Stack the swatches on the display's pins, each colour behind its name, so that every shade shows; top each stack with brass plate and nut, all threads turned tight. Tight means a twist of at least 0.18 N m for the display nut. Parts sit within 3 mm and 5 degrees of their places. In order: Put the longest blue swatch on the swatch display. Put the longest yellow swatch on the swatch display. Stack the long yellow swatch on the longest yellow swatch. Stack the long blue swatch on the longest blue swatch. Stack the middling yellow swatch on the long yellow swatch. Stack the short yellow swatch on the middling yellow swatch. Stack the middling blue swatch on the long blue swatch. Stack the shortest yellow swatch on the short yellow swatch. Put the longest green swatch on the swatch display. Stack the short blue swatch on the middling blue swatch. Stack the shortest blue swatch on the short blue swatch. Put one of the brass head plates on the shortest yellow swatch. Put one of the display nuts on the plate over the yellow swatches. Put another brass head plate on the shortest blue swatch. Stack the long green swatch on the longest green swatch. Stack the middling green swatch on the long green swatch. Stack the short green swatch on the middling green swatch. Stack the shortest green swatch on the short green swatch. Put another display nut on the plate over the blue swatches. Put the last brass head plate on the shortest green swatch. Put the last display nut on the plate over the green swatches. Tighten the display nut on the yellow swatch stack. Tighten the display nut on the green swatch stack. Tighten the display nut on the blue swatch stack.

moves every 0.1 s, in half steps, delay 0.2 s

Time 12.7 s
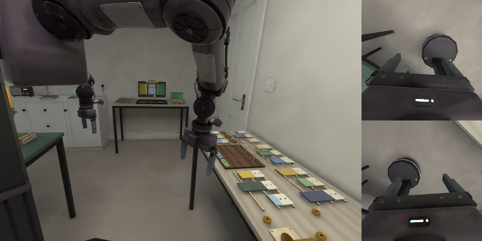C515 R514576383492600499572505431110e506470319 L371582472500600500579500438110e306476483

R469514540502490492500e512518538
R479510527503492495500e508510529
R487506513
R494500506
R496498500500500500500
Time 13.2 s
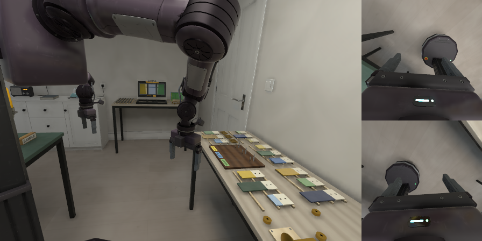C515 R506582395500600500579500438110e510476330 L371582472500600500579500438110e306475483

hold
R499500497
hold
B502500499
B505500497
B509500495
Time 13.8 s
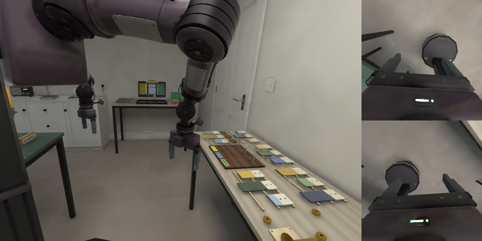C515 R506582395500600500579500438110e510477330 L371582472500600500579500438110e306476483

B513500492
B517500490
B521500487
B525500485
B528500483
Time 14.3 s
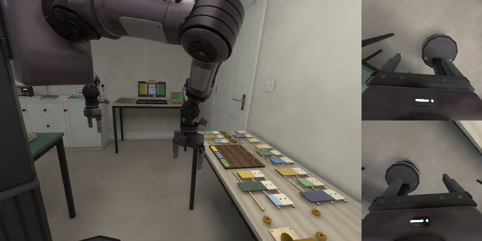C515 R510582397500600500577500436110e513477332 L378582478500600500577500436110e312476489

B532500481
B535500479
B538499477
B541499475
B544499474
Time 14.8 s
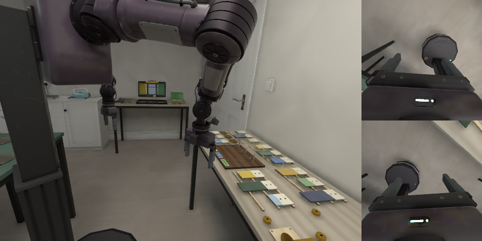C515 R522582401500600500572500430110e520477336 L396582492500600500572500430110e330476507

B546499472
B548499471
B550499469
B552499469
B554499468
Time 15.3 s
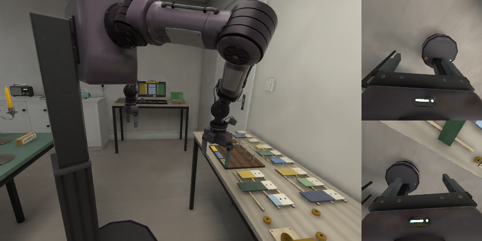C515 R541582406500600500564500423110e531477341 L425582509500600500564500423110e360476530

B555499467
B556499466
B556499465
B557499465
B556498466
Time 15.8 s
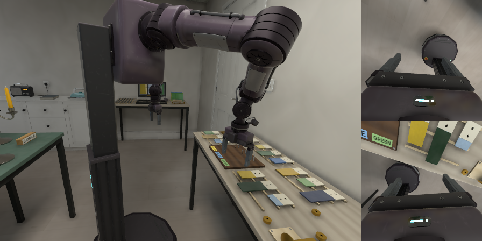C515 R563582409500600500554500416110e544477346 L461582526500600500554500416110e399476555

B557498466
B556499466
B555499467
B554499468
B553499468
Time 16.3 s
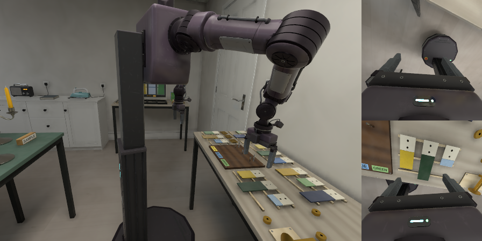C515 R586582409500600500542500409110e560476348 L501582538500600500542500409110e443475575

R498498499 B551499469
B549499470
B547499471
B544499473
B542499475
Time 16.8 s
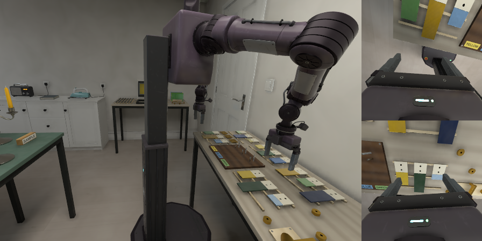C515 R607582406500600500531500405110e574476349 L538582545500600500531500405110e485475589

B540500477
B536500478
B532500480
B529500482
B526500484
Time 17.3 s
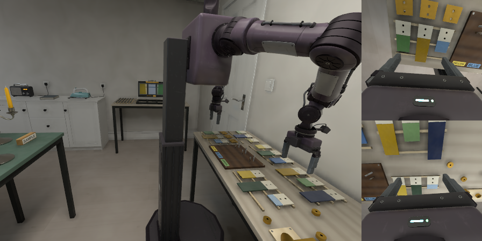C515 R623582402500600500522500402110e585476349 L567582547500600500522500402110e520475595

B522500487
B518500489
B515500491
B511500494
B507500496
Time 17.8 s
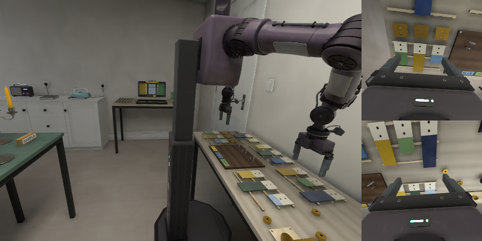C515 R632582399500600500517500401110e591476348 L583582547500600500517500401110e541475598

hold
hold
hold
R517508499 L483524501
R542522497 L469552505500500500460
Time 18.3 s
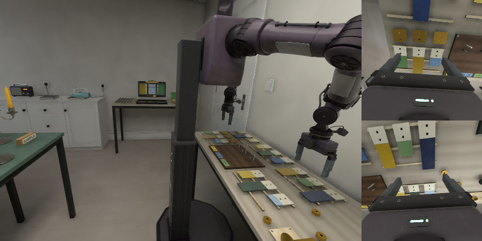C515 R634582399500600500516500401110e593476348 L586582547500600500516500401110e546475598

R563532496 L461574507500498500460
R575536496500500500460 L462584505500498500460
R579538494500498500460 L470578503
R575540492498498499460 L483562501
R567546494 L493534500501498498470
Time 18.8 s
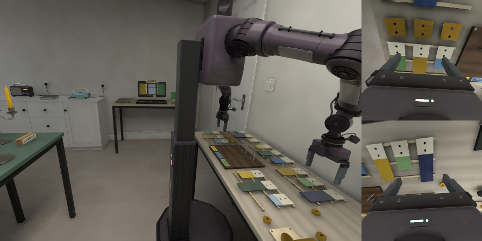C515 R649590398499600501516501401110e600481353 L578599548499600500517500401106e545480598

R557552495499500497473
R535552496 L497498501500500500500
R514544499
R501524498
R498506499
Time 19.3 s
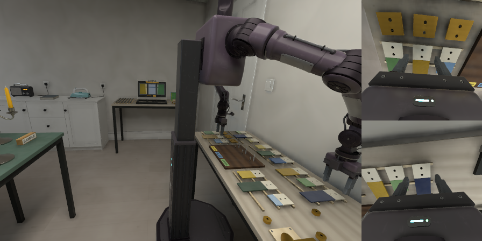C515 R664603397500600500517500401069e610490366 L577605548500600500517500402069e547484596

Re507496504
hold
hold
hold
hold
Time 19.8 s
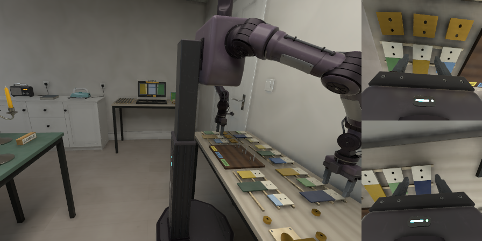C515 R664605397501600500517500401069e612491367 L577605548500600500517500402069e547484596

hold
hold
R496496500
hold
R498498499
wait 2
R502514501
R503528502
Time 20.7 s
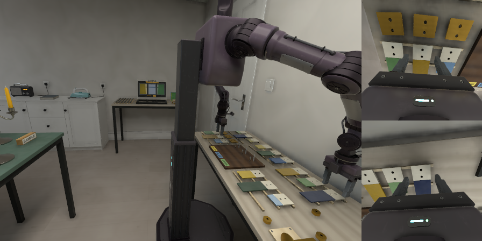C515 R664605396500600500517500401069e611491367 L577605548500600500517500402069e547484596

R500530500
R500522500
R498512499
R496506500
hold
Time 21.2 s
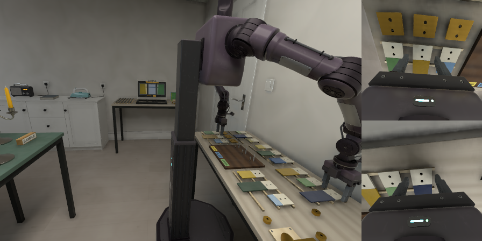C515 R665611397500600500517500401069e612494371 L577605548500600500517500402069e547484596

hold
R500498500500500500475
hold
hold
hold
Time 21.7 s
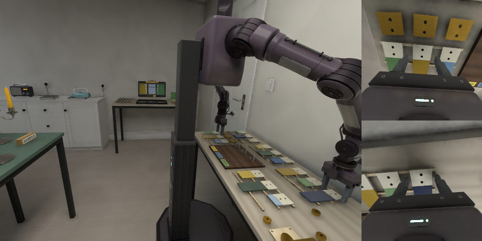C515 R664612397500600500517500401069e612495371 L577605548500600500517500402069e547484596

hold
hold
R498494499500500500490
R498472499
R496446502
R482434517
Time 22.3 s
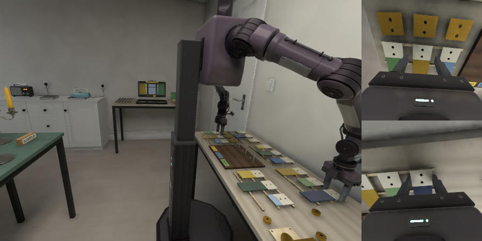C515 R664611397500600500517500401055e612495371 L577605548500600500517500402069e547484596

R468436537
R451460557
R441486574e501500503
R434500581e506510513 L500500500
R433500583e508514517
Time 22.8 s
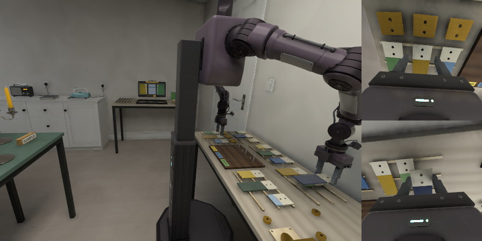C515 R657598406501600500517500401055e609489364 L577605548500600500517500402069e547484596

R431502582
R431500582
R433500583
R432500580
R434500581e517528545
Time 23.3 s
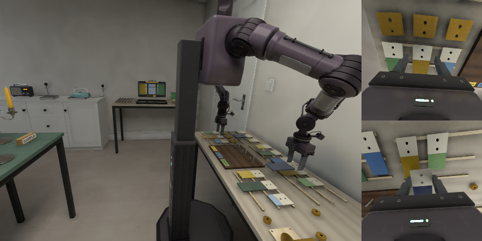C515 R639598429500600500517500401055e611493368 L577605548500600500517500402069e547484596

R434500581e518528551
R434500581e517530557
R432500580
R432500580
R432502580
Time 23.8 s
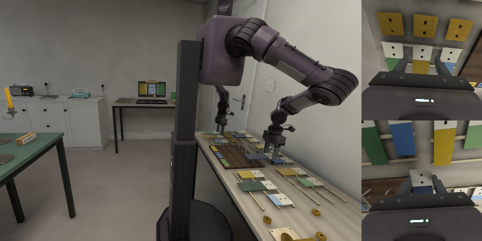C515 R621598452500600500517500401055e615501381 L577605548500600500517500402069e547484596

R435502580
R434500577e500528580
R446498565
R459500548
R477504523
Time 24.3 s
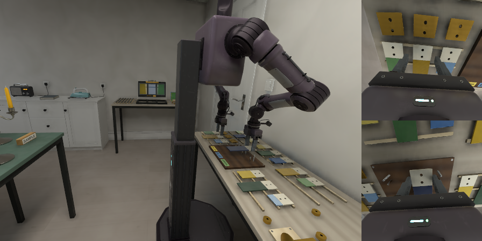C515 R603599475500600500517500401055e616511402 L577606548500600500517500402069e547484596

R492506505
hold
R499500497
hold
hold
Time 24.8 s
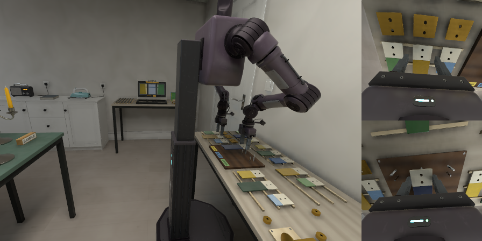C515 R599600479500600500517500401055e615513409 L577605548500600500517500402069e547484596

R499502497 L498514499
R499504497500498500500 L501528498
R499508497 L500528496
R499514497 L499520497
R499532497 L498512499
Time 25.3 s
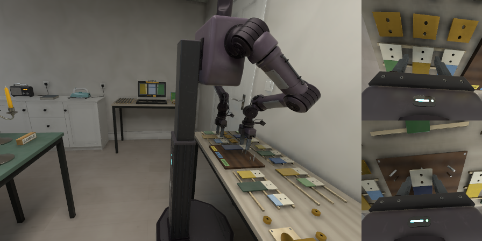C515 R599601480500600500518499402055e615514409 L577610548500600500517500402069e548486596

R498548499 L499506497500500500475
R498544499
R499530497
R499514497
R498504499
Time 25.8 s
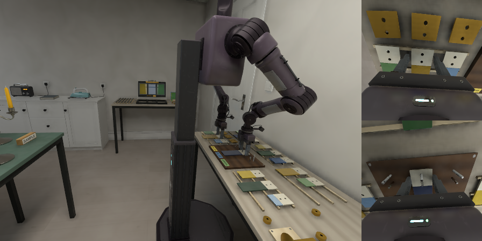C515 R599610479500600499518499402055e613516410 L577612548500600500517500401058e550488595

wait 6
L499498497
Le507498500
hold
hold
hold
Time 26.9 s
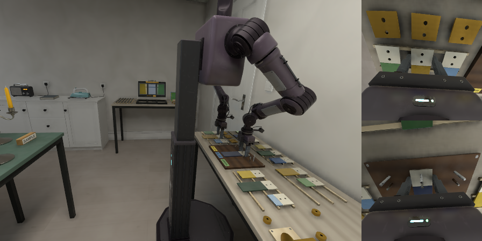C515 R599611479500600500518500402055e612516410 L577612548500600500517500402055e550488595

R498500499500500500514
hold
hold
hold
R498496499 L498494499
R498472499e510490499 L498470499
